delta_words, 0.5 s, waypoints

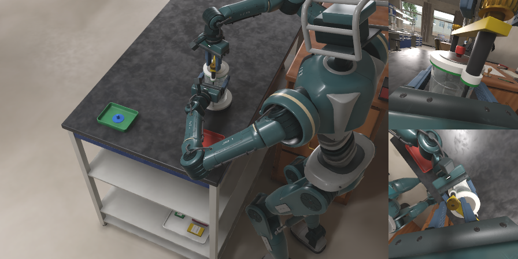R 42 1160 1316, 1 100 0, -74 0 67, 34. L 55 1267 1373, 41 -1 91, 91 0 -41, 89. Base. Camera 1415, -2 76 65, 100 3 0

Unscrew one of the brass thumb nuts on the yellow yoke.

R up 1 tipaway 1 cw 68 L right 0 tipleft 1 close 9 B500500500
